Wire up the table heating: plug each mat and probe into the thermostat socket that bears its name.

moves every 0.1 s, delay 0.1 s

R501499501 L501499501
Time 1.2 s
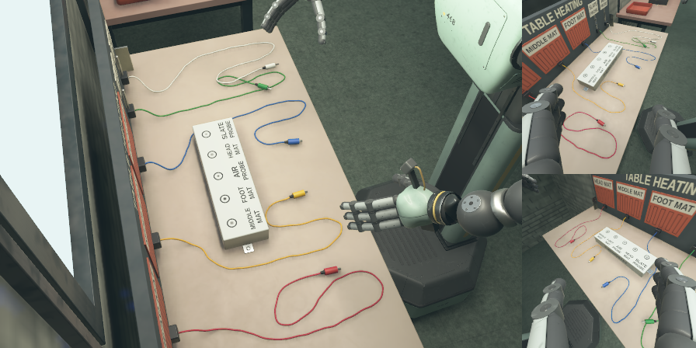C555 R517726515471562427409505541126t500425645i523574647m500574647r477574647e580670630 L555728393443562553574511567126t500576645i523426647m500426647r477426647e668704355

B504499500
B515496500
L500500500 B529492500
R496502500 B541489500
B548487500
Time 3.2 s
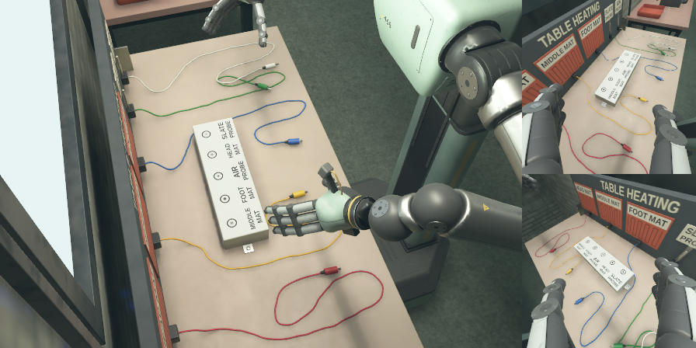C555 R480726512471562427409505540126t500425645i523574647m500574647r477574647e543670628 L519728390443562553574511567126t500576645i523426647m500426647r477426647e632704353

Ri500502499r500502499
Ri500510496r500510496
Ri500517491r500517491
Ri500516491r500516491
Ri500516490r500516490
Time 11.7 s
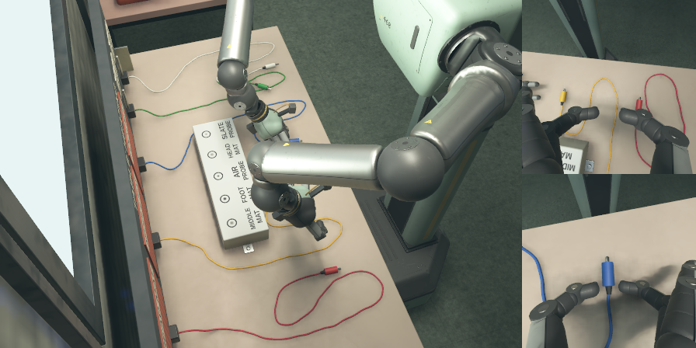C555 R515807488555583498510492401024t500478628i523601630m500520631r477602630e487710553 L530771406548584526535509407025t500522629i523397629m500479631r477397629e557669368

hold
Rt500499501r500504496
Rr500502498
Rt500498502
Rt500500502m500498500r500499500
Rt500503502m500495500
Rt500504502
Rm500495500
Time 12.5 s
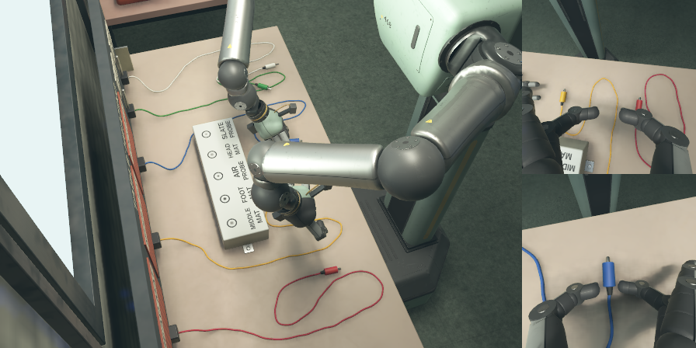C555 R515807488555584498510492401022t500479628i523601630m500519631r477602630e487710553 L531771407548584526535509407025t500522629i523397629m500479631r477397629e557670368

Rt500503501m500495500
Rt500502501m500495500
Rt500502501m500495500
Rt500500501i500501499m500496498
Rt500505497i500499501m500488492r500499501
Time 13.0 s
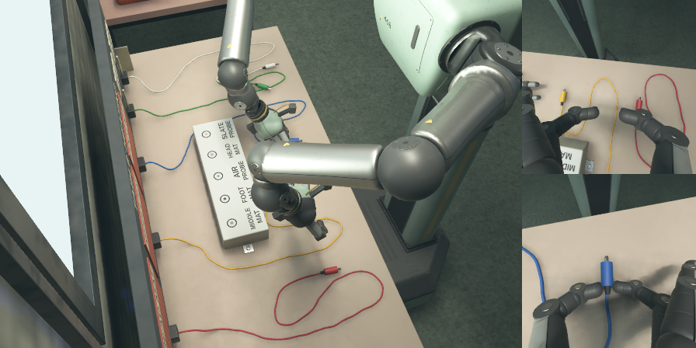C555 R515807488555584498510491401011t500483628i523601630m500512631r477601630e487710553 L531771406548584526535509407025t500522629i523397629m500479631r477397629e557670368

Rt500511494i500496504m500481486r500496504
Rt500513493i500493506m500480486r500493506
R501500501t500514493i500492506m500479486r500491507
R501497501m500478486r500492507
R501487500500500502500t500514492i500494504
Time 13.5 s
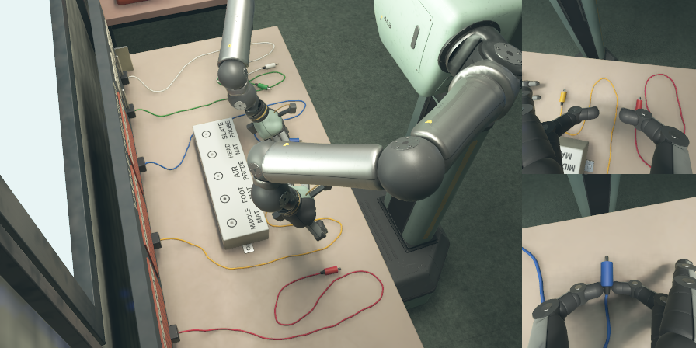C555 R515807488555584497510491401010t500483628i523594637m500511630r477600632e487710553 L531771406548584526535509407025t500522629i523397629m500479631r477397629e557670368

R500476499499499504500i500494504m500478485
R497467495498498510500t500513492i500493504m500480486r500493505e495476505
R495462491496497515500t500509495i500493504m500485491r500493505
R492461486495496519500t500506497i500495503m500489494r500494504
R490464483495496520500i500495503
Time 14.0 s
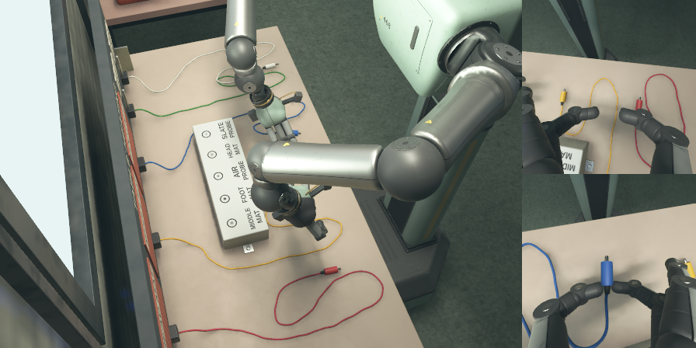C555 R513792485539592495515488402010t500483628i523585642m500511631r477590640e485701557 L531771406548584526535509407025t500522629i523397629m500479631r477397629e557670368

R488468480494496521500r500499500
R486471478494495521500i500499500r500499500
R484475476494495521500t500507496r500498501
R483478475494496521500i500500499r500496502e498477479
R483481473494496521500i500498501r500495502e500470472
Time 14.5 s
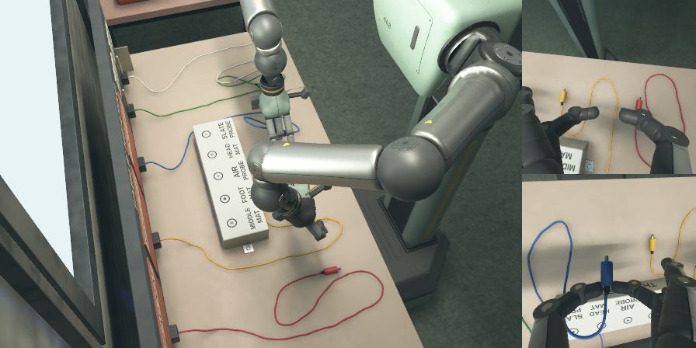C555 R505778474506599487527486405010t500483628i523581644m500511631r477586641e484688552 L530771406548583526535509407025t500522629i523397629m500479631r477397629e557670368

R482484472494496521500i500496501e501473472
R481488472494496521500r500496502e502486472
R480490471494496521500t500508496r500496502e503492471
R480494471494495522500t500509495m500486492
R480496472494495522500t500511494m500484490
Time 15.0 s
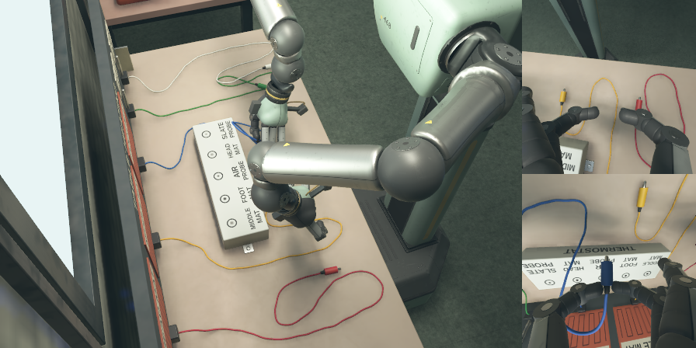C555 R493770456466590473541488409010t500483628i523577645m500511631r477579645e484677537 L531771406548584526535509407025t500522629i523397629m500479631r477397629e557670368

R480499472493496522500t500512493m500482488
R480503474493496521500t500513492m500480486
R480506475494495521500t500514491m500478485
R480509476494496520500
R481513478495497517500t500516490m500477484
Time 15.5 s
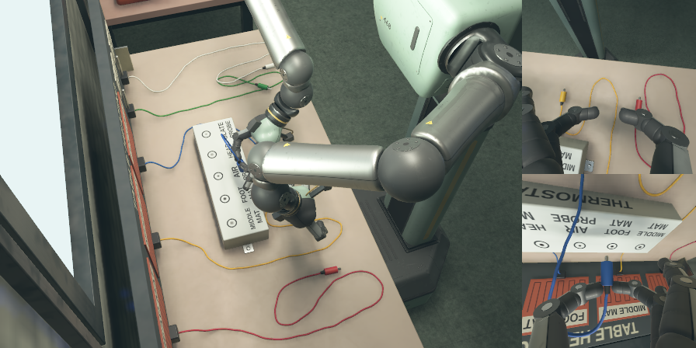C555 R481770440438567460551496414010t500484628i523577645m500511631r477578645e487681522 L531771406548584526535509407025t500522629i523397629m500479631r477397629e557670368

R482516480496498512500
R484516484498499507500
R487514489
R493509494
R498504498
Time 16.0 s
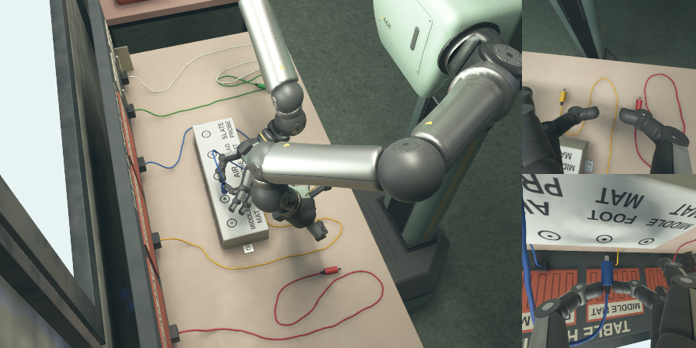C555 R473777431429555456553501415009t500484629i523577645m500511631r477578645e490688514 L530771406548584526535509407025t500522629i523397629m500479631r477397629e557670368

Rt500512493i500499501m500481488r500499500
Rt500509495i500498501m500486492r500497501
Rt500508496i500499501m500488494r500499500
Rm500488493
Ri500501500r500501500
hold
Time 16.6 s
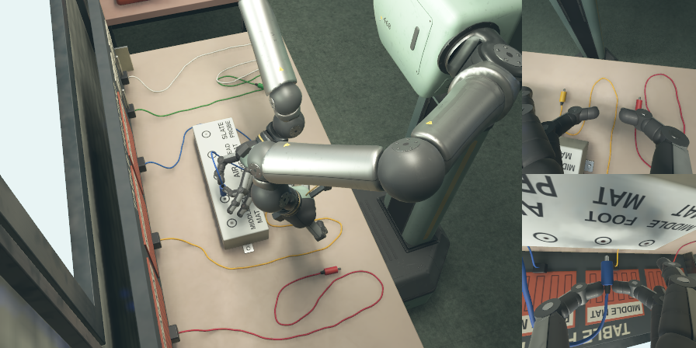C555 R472778430429555455554500416009t500484629i523576646m500511632r477576646e490688513 L531771406548584526535509407025t500522629i523397629m500479631r477397629e557670368

R501499502
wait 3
Ri500512493r500513493
Ri500514492r500514492
Ri500514492r500514492
Ri500514491r500513491
Ri500512491r500513490
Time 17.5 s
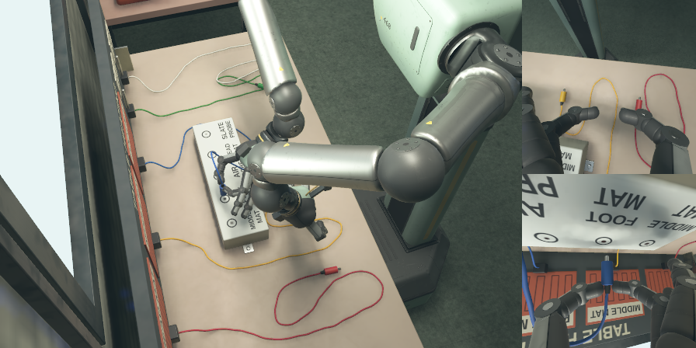C555 R472778430429555455554500416009t500484629i523589639m500511632r477589639e490688514 L531771406548583526535509407025t500522629i523397629m500479631r477397629e557670368

Ri500511492r500511491
hold
hold
hold
R501501502
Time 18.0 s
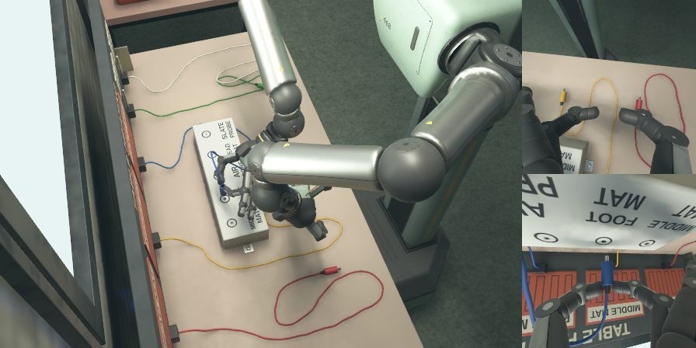C555 R472779430429555455554500416009t500484629i523603628m500511632r477603628e490688514 L531771406548583526535509407025t500522629i523397629m500479631r477397629e557670368

R501504503
R502508503502499501500
R503510503503499501500
R502509503502500501500
R501508502
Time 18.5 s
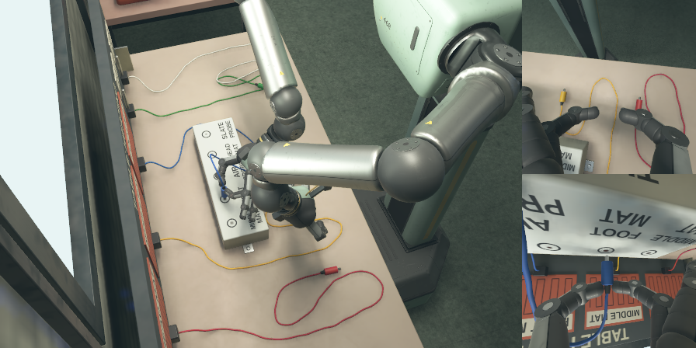C555 R472782431429556456554503416009t500484629i523604628m500511632r477603628e490689513 L531771406548584526535509407025t500522629i523397629m500479631r477397629e557670368

R501505502
R501503502
hold
R501501501
hold
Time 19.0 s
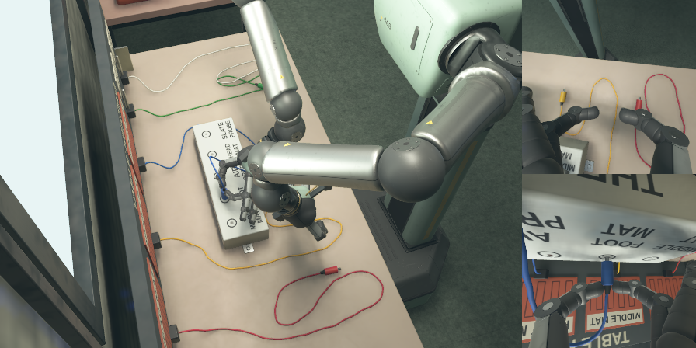C555 R472784431429555457554504416010t500484629i523604628m500511632r477603628e491691512 L531771406548584526535509407025t500522629i523397629m500479631r477397629e557670368

hold
hold
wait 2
R501503502e502498496
R501505502
R501508502
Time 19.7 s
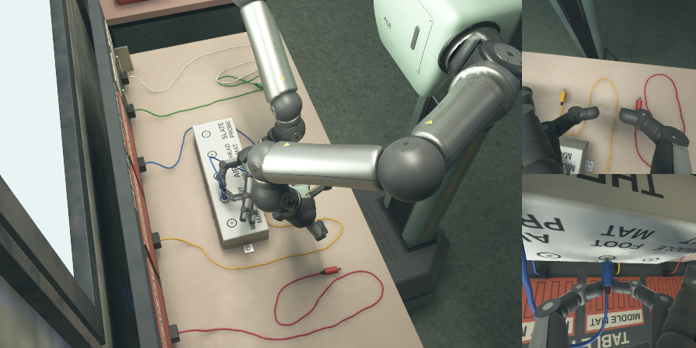C555 R472785431429555457554504416010t500484629i523603628m500511631r477603628e491691511 L531771406548584526535509407025t500522629i523397629m500479631r477397629e557670368

R501511502
R501510502
R501509502
hold
hold
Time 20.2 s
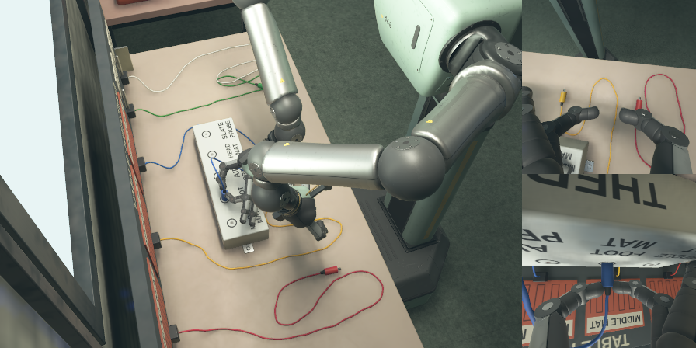C555 R472787431428555457554504416010t500484629i523603628m500512631r477603628e491692510 L531771406548584526535509407025t500522629i523397629m500479631r477397629e557669368

R502509502
R502511503
R502511503
R501508502
hold
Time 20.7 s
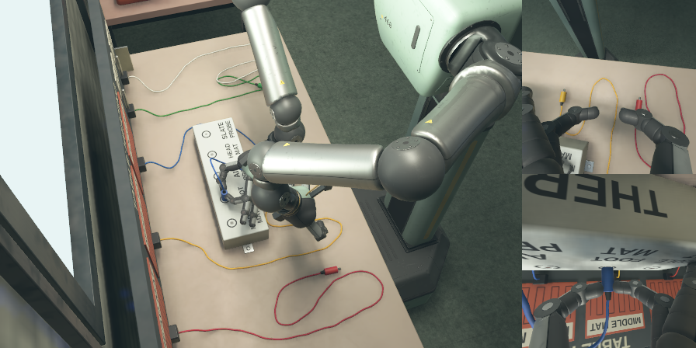C555 R472788431429555456554503416010t500484628i523604628m500512631r477603628e491692510 L531771406548584526535509407025t500522629i523397629m500479631r477397629e557670368

Ri500502498
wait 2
R501503502i500501499
R501499502
R501498502
Ri500498501
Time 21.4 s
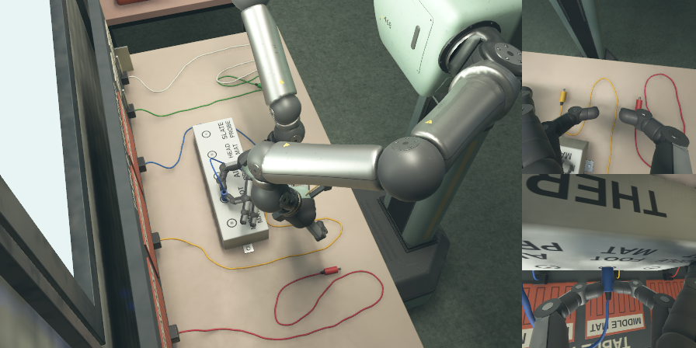C555 R472788431429556457554503416010t500484628i523605627m500512631r477603628e491692511 L530771406548583526535509407025t500522629i523397629m500479631r477397629e557670368

Ri500497502
Ri500496503
Ri500497503
Ri500497504
Rt500506497i500499502m500490495
R501500501t500502499i500499501m500496498
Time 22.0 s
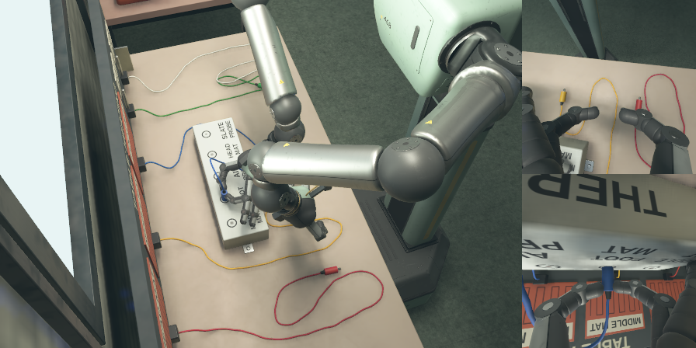C555 R472788431429555457554503416010t500484629i523603628m500512631r477603628e491692511 L531771406548584526535509407025t500522629i523397629m500479631r477397629e557669368

R501501501t500499500i500501498m500500501
Ri500501499m500501500
Rt500499500i500501499
R501499502m500501499
R504497504t500497499i500501499m500503499
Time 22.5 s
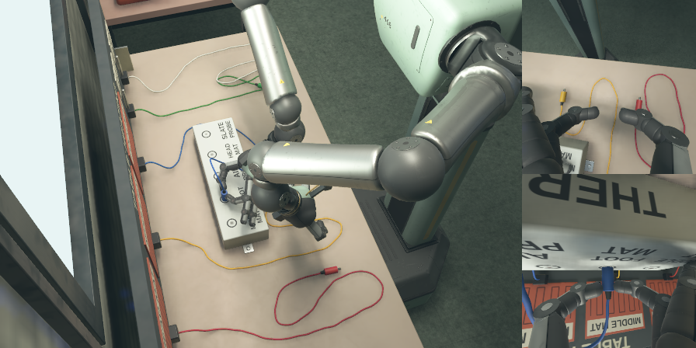C555 R473788432429555456554503416013t500483629i523603629m500514632r477603628e491692511 L531771406548584526535509407025t500522629i523397629m500479631r477397629e557669368

R510492507t500493500i500501499m500508499
R516485511t500494500r500500501e497502508
R520478518t500497500i500503497m500505499e495503514 L501498502499500500500
R520475524i500502498e495509521
R518476525e495514521
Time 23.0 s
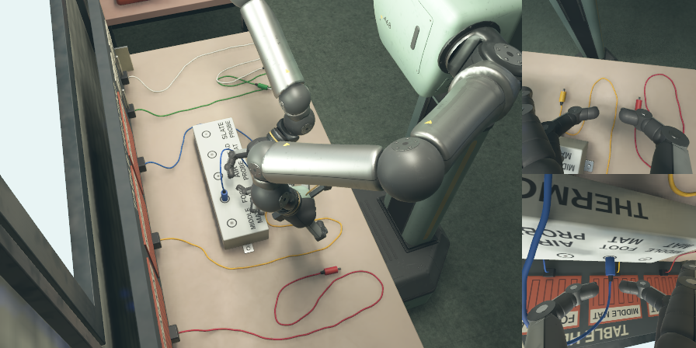C555 R480781438429556456554504416026t500477628i523602630m500521631r477603629e489693515 L531771406548584526535509407025t500522629i523397629m500479631r477397629e557669368

R514478523m500499500e498513514
R514478521t500500501e502485488
R514477525499501499500e506452472
R514476532499502496500e507439481 L502500500
R510483538498503490500e496453519
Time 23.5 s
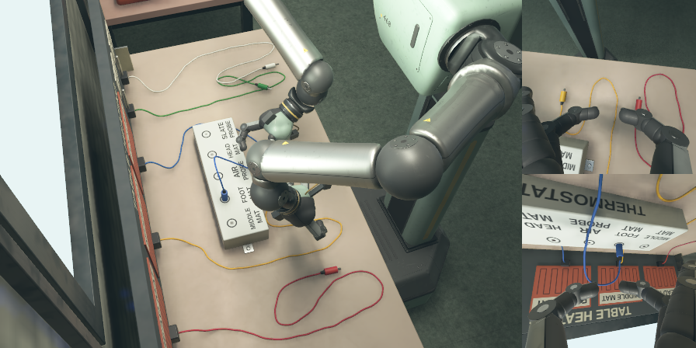C555 R486770449430556455555502416025t500477629i523602630m500520630r477601630e489688516 L530771406549584526535509407025t500522629i523397629m500479631r477397629e556669369

R505491540496503485500e485471562
R502496540495504481500e485484593 L498498505
R502498540494504479500e493493604 L497499508
R503498539494504479500e505499604 L496499516
R503498538495504479500e516503597 L493499527
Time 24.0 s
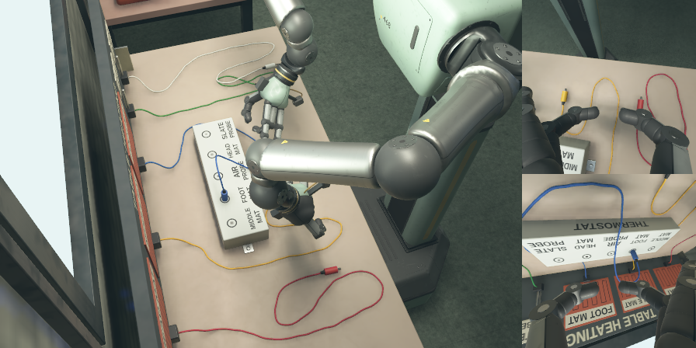C555 R489766472447572455545479413025t500477629i523602630m500520630r477601630e484673548 L529771408549584526535508407025t500522629i523397629m500479631r477397629e556670369

R503499539496504479500e524504587 L489501536
R502500540496505479500 L487503540
R501501541497506479500 L486507541
R501502541499506479500 L487513539
R501503541500506479500 L488519535500500500500
